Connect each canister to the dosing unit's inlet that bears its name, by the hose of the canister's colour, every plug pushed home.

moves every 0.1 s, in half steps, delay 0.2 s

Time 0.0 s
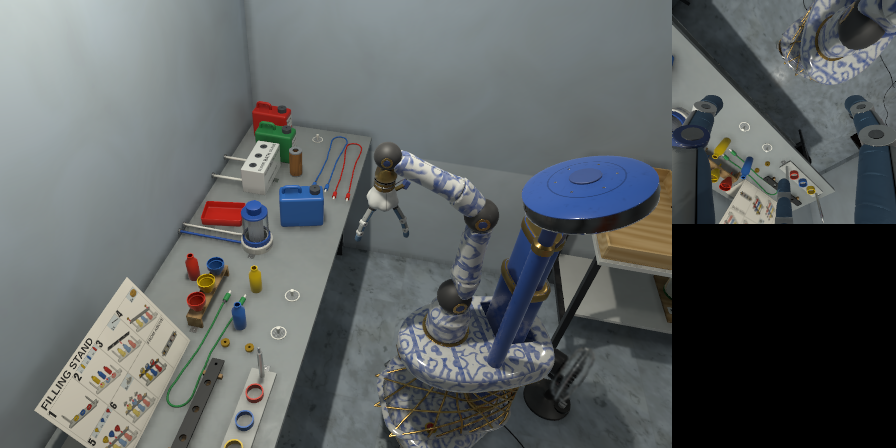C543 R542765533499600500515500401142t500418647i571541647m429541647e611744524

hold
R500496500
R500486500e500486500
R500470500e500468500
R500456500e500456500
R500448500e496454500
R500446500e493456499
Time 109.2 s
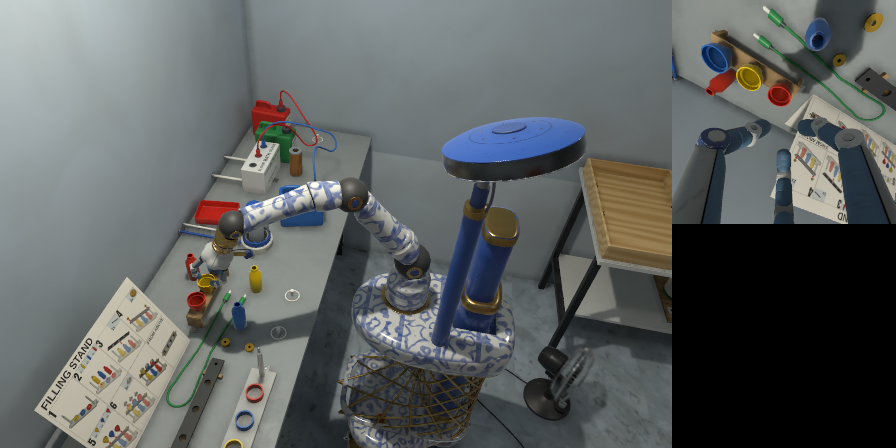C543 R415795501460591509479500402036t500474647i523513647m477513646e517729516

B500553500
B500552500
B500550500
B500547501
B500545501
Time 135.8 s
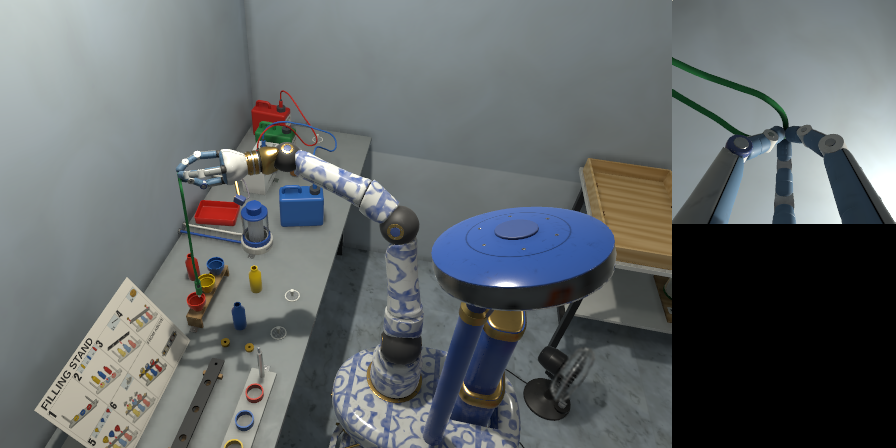C543 R417693497405500469500400500004t500492648i508506646m490506648e547717483

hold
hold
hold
B500499500
B500497500
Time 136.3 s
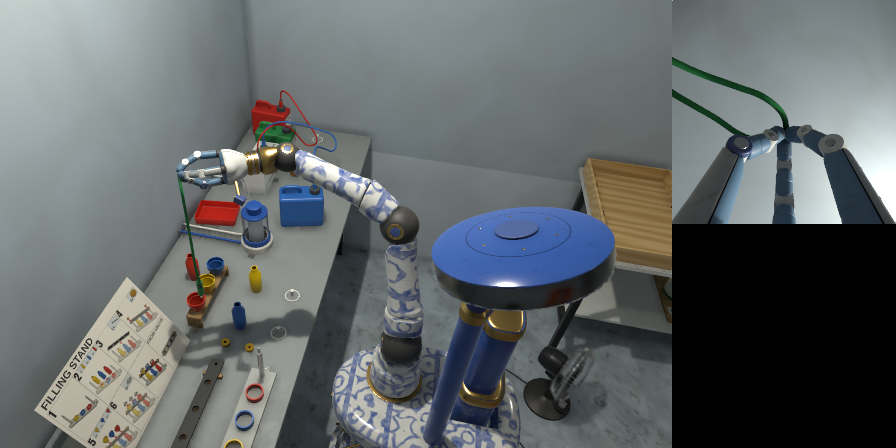C543 R417693497405500469500400500004t500492648i508506646m490506648e547717483

B500493500
B500488500
B500483500
B500478500
B500475500
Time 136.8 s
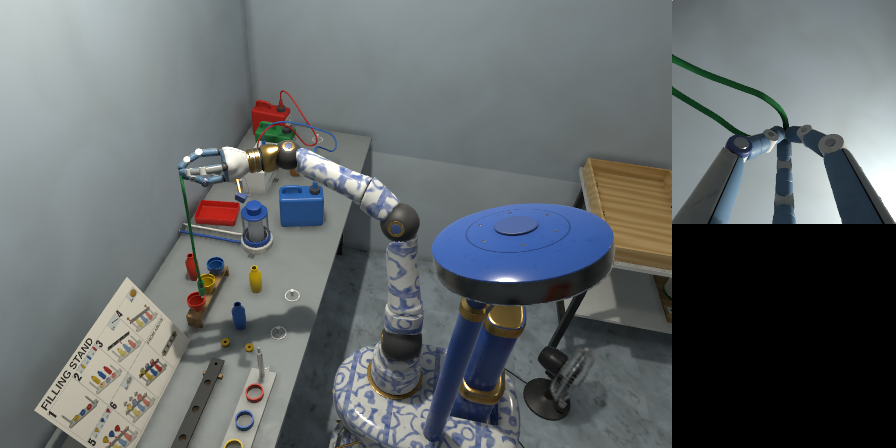C543 R418693500405500469500400500004t500492648i508506646m490506648e548717486

B500471500
B499467500
B499463500
B500460500
B500456500
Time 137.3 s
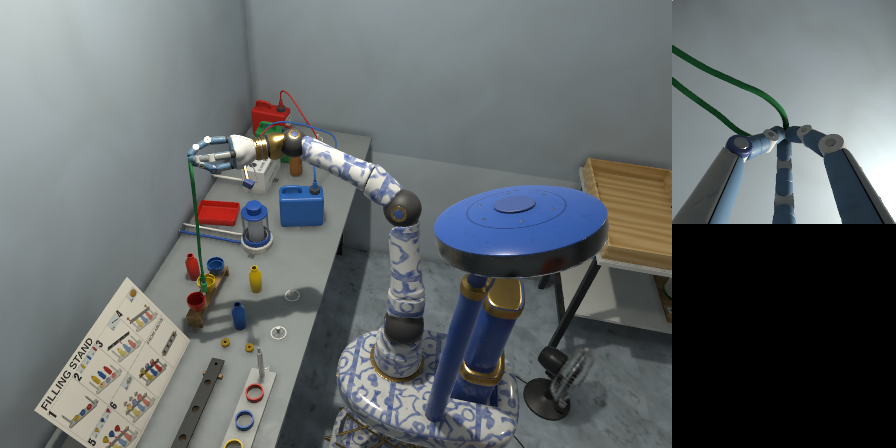C543 R421693515405500469500400500004t500492648i508506646m490506648e550717499

B500453500
B499450500
B499448500
B500446500
B500444500
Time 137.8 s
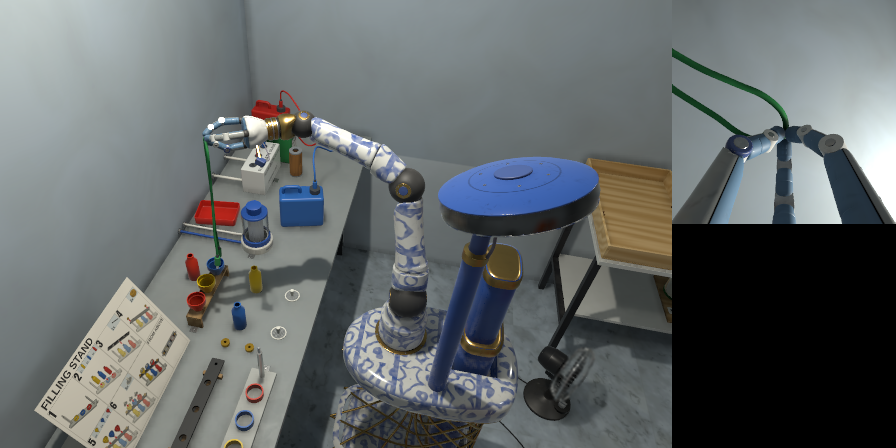C543 R426693538405500469500400500004t500492648i508506646m490506648e555717522

B500442500
B499440500
B499439500
B499438500
B500438500
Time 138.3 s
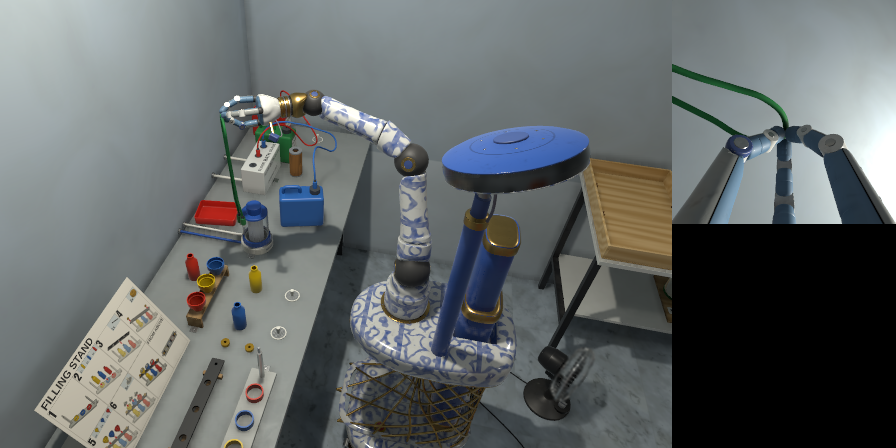C543 R432693567405500469500400500004t500492648i508506646m490506648e561717551

B500438500
B500438500
B499439500
B499440500
B499441500
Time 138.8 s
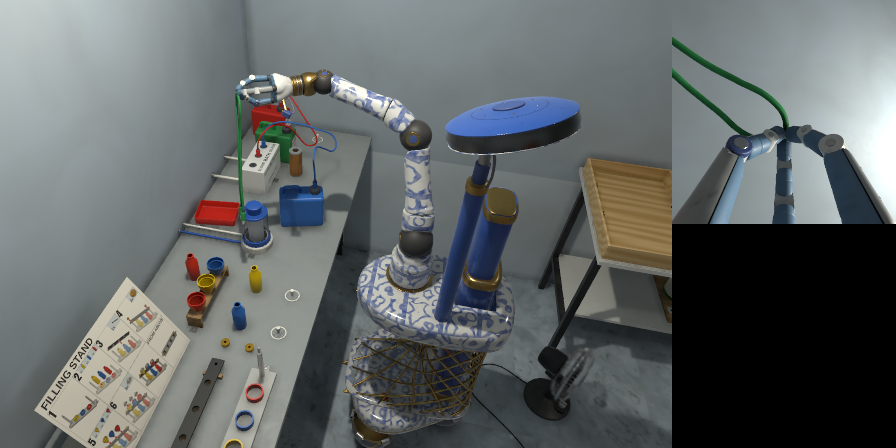C543 R439693599405500469500400500004t500493648i508506646m490506648e568717582

B500442500
B500444500
B500446500
B499449500
B499451500
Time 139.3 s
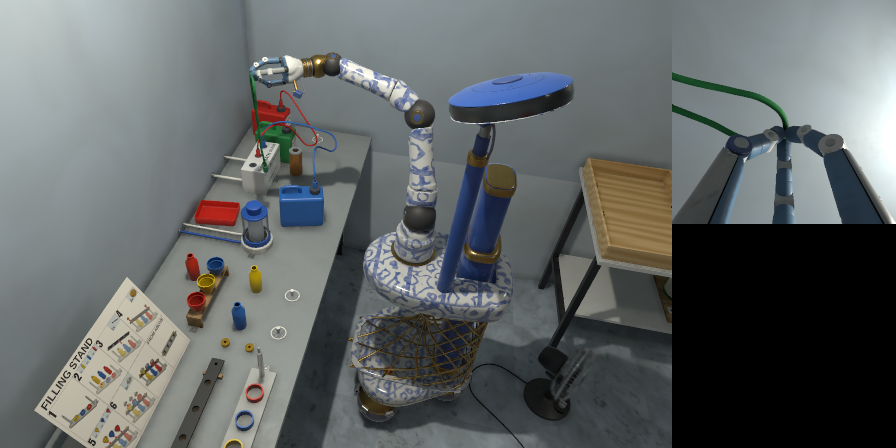C543 R446693631405500469500400500004t500492648i508506646m490506648e576717618

B500454500
B500457501
B500461500
B500464500
B500468500
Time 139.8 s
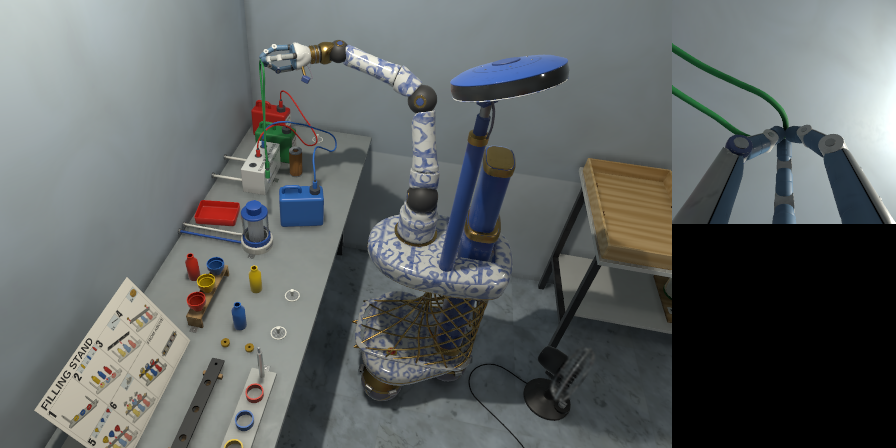C543 R450693652405500468500400500004t500492648i508506646m490506648e580717637

B500472500
B500476500
B500480500
B499485500
B499489500
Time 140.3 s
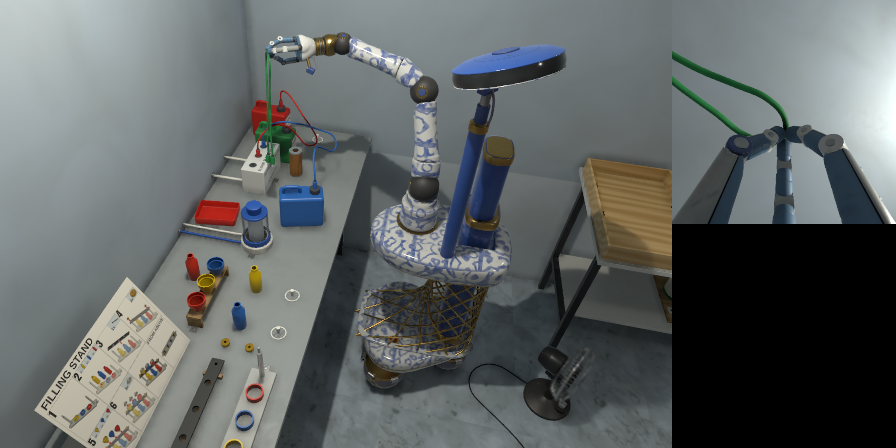C543 R453693667405500469500400500004t500492648i508506646m490506648e583717652

B500493500
hold
hold
hold
hold
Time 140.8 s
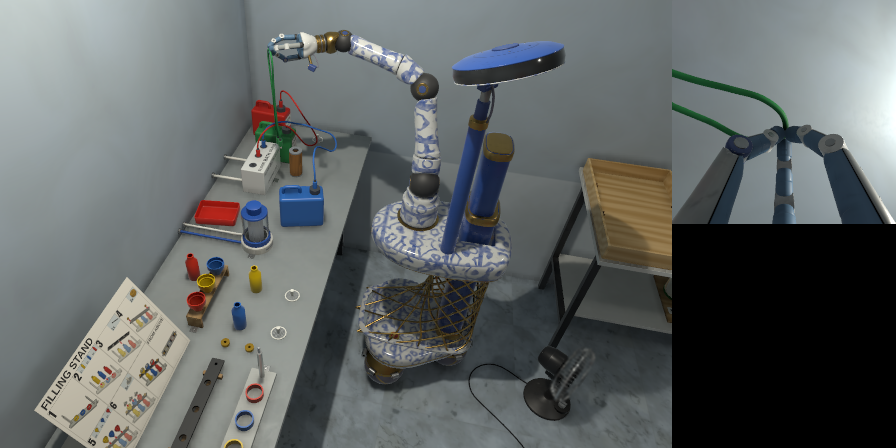C543 R454693671405500469500400500004t500492648i508506646m490506648e584717657

hold
hold
hold
hold
hold
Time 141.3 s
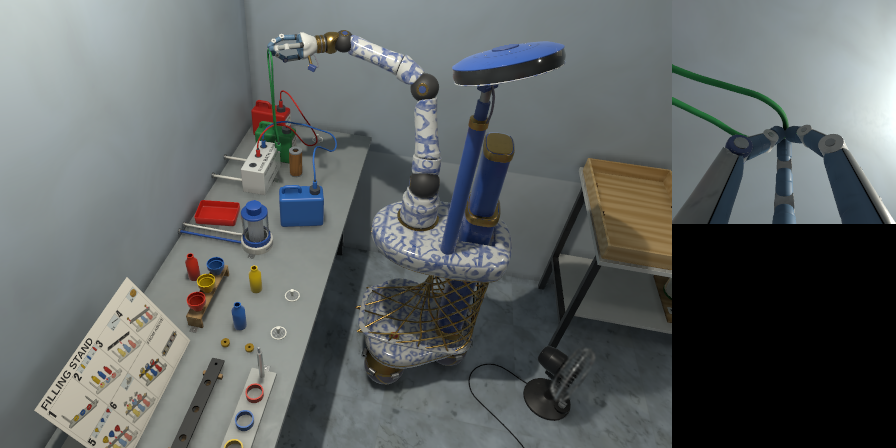C543 R454693671405500469500400500004t500492648i508506646m490506648e584717657

hold
hold
hold
hold
hold
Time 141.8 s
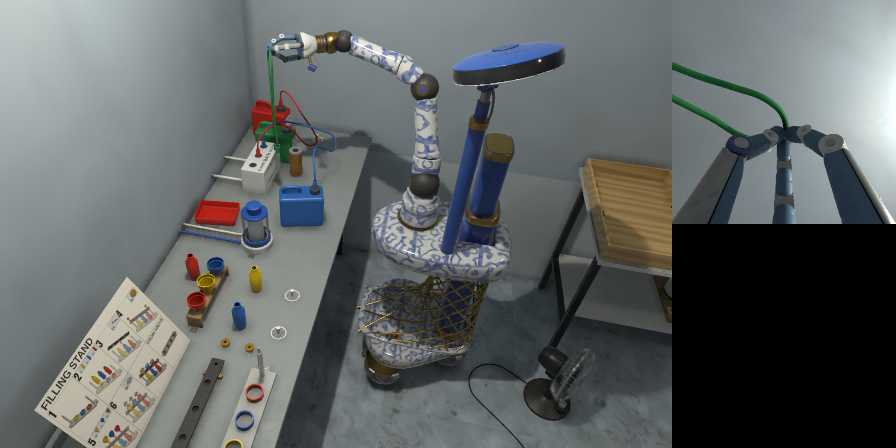C543 R454693671405500469500400500004t500492648i508506646m490506648e584717657

hold
hold
hold
R512518512500498500500
R524538527500496500500
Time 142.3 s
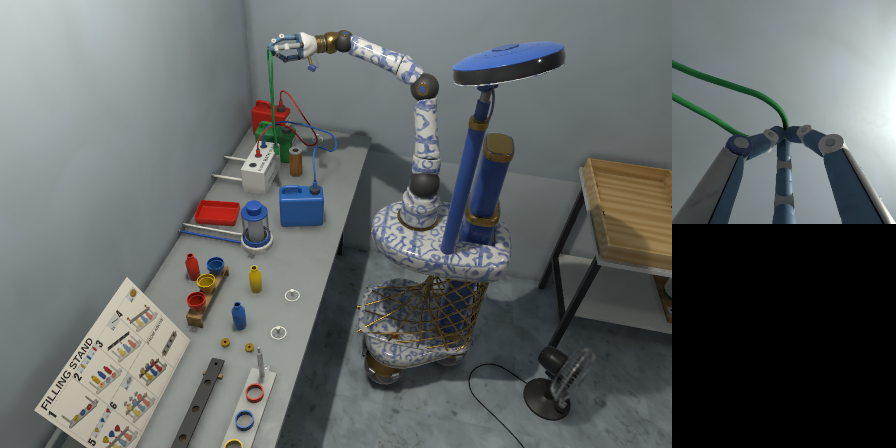C543 R454693671405500469500400500004t500492648i508506646m490506648e584717657

R539564546499494498500
R547582556501490497500
R552592561501488497500
R548596558502486495500
R542602547503484492500
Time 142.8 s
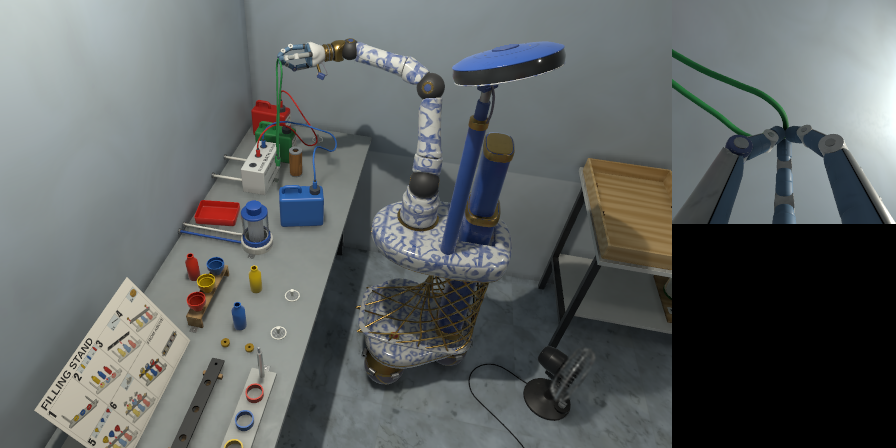C543 R463708681407501464499400499004t500492648i508506646m490506648e590719662

R533608538505480491500
R517612521505476487500
R500612500508474483500
R478604474511472480500
R463594455512472477500
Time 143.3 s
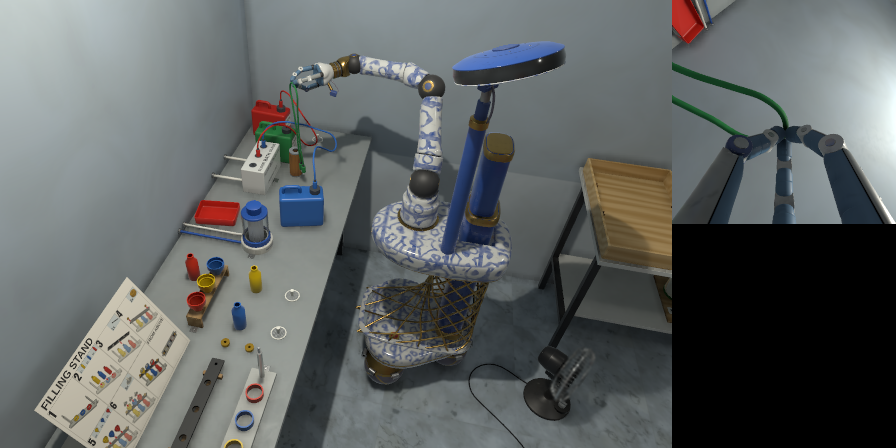C543 R471739690416511447491401494004t500492648i508506646m490506648e593730680

R451584440513472479500
R444578430512474482500
R440570425510476483500
R437566422511478485500
R434564421510478487500
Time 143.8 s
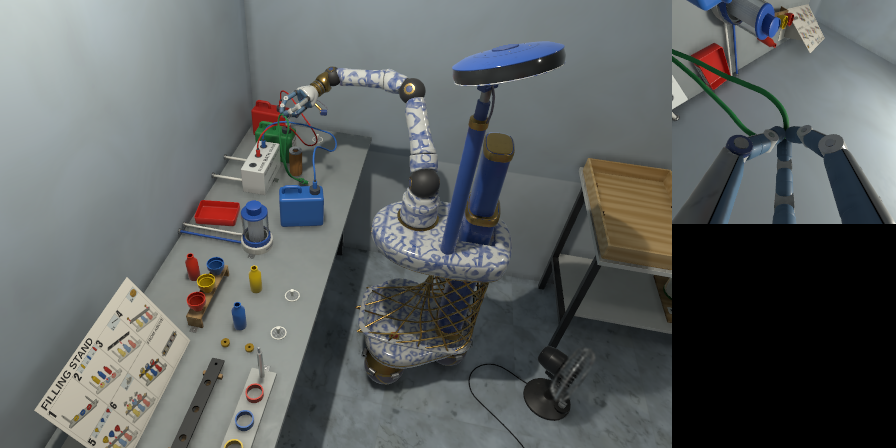C543 R459761674435529430478404480004t500493648i508506646m490507648e574737685

R434562421510480487500
R436562421509482490500
R438564420509484490500
R439568422509486490500
R439568424512488488500
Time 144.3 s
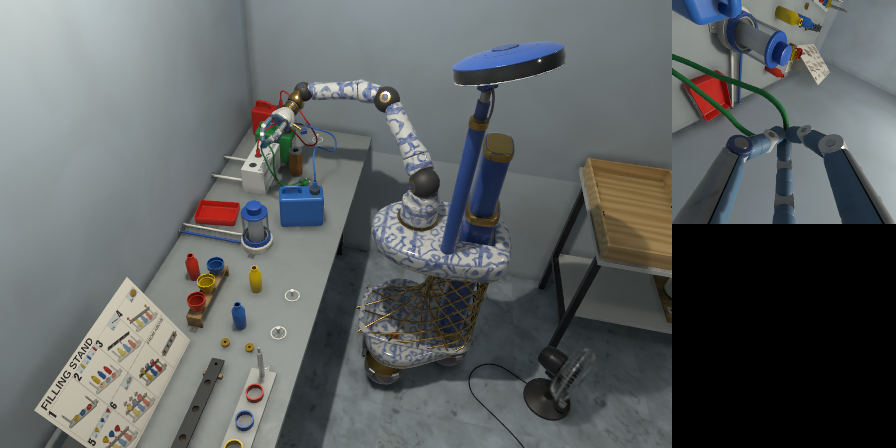C543 R444777655451540423473409469004t500493648i508506646m490507648e556744683

R448564433512492488500
R457556444513494490500
R471542462512496493500
R481528475508498494500
R491514489
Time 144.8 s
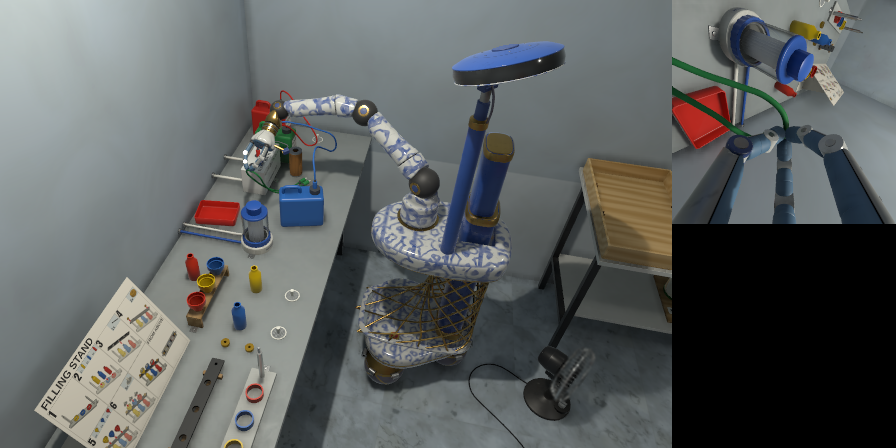C543 R431793637463552423468415458004t500493648i508506646m490507648e536754675

R497504497502502499500
hold
hold
hold
hold
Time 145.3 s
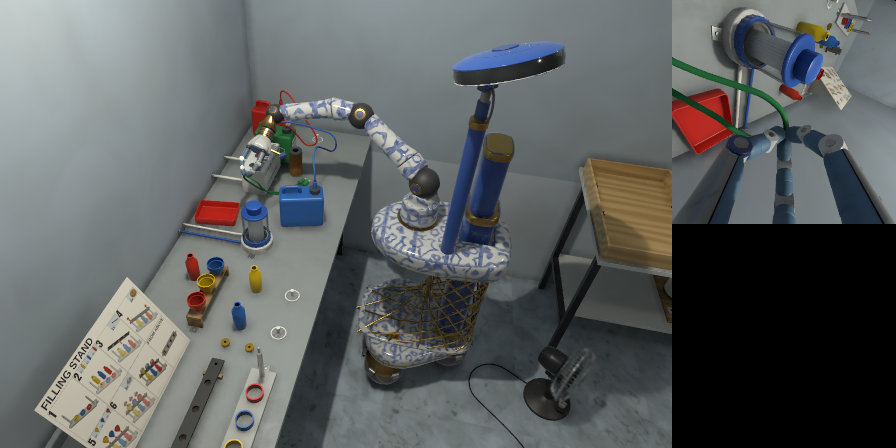C543 R429796635464555425466417455004t500493648i508506646m490507648e532755672

R493512494502502499500
R486526487504504498500
R477542477506508498500
R471552473507510497500
R469560474508512494500
R470562471508512494500
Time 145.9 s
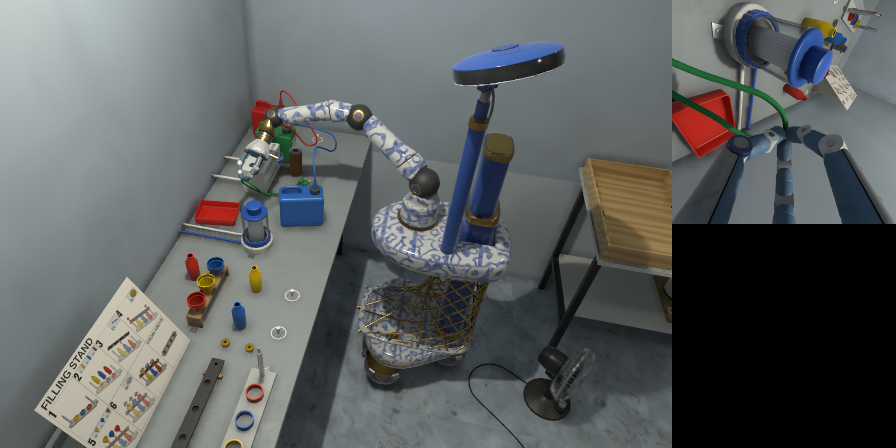C543 R426801633462557427464418455004t500493648i508506646m490507648e531756670

R473562472510512493500
R475562472510512493500
R478564473511514491500
R482564473513514490500
R485560476516512487500
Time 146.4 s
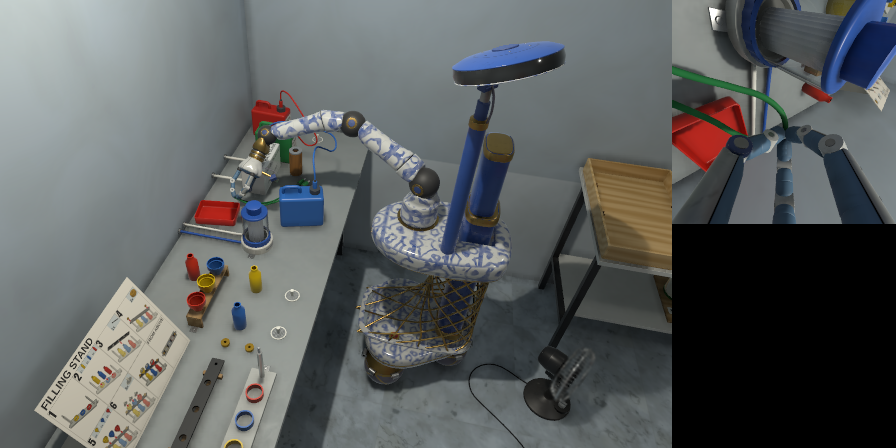C543 R419818626459565436455424452004t500493648i508506646m490507648e524760664

R486558478519510483500
R489552479519508483500
R490544482516508487500
R493532488511506491500
R497522493507504495500
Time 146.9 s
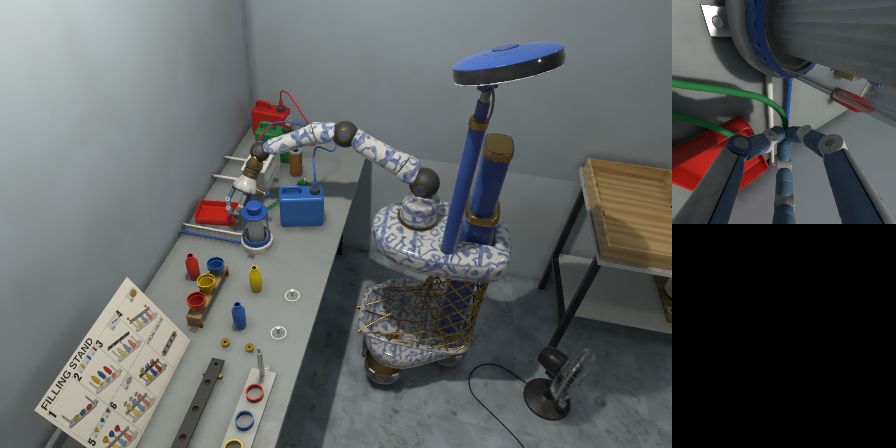C543 R415835619463579451440439447004t500492648i508506646m490507648e516765650

R500512496503502497500t500509494i491494494m512492492
R499502498502502499500t500499497i499498498m504497496
Rt500493499i505502500m498501499
Rt500493499i507503501m497502499
Rt500494500m496502500
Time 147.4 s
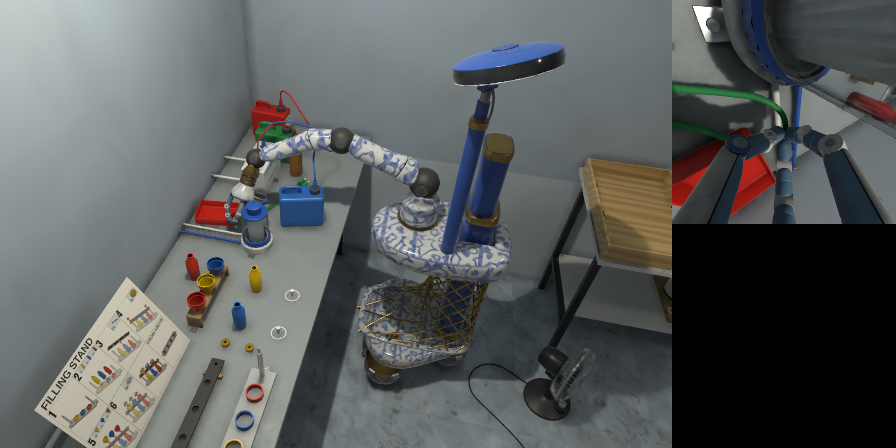C543 R414839618465582455437444446004t500491647i507505646m489506647e515767648

Rt500497500
Ri501500500m499500500
Rt500497500i503502500m497502500
R503498501
R503496501
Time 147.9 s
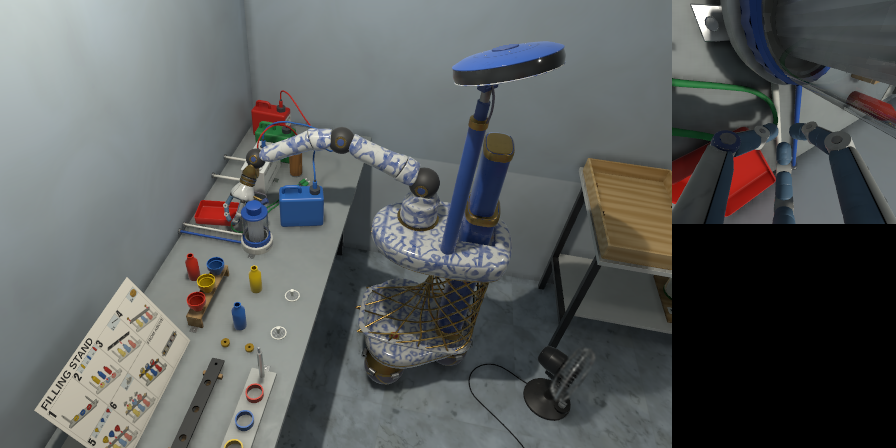C543 R414839618464582456437444447016t500484646i514508646m486508646e515766648

R503490503t500495500i505503500m495503500
R505484507t500497500i503501500m497502500
R508470509t500494500i506503500m494503500
R509462511
R506472508t500496500
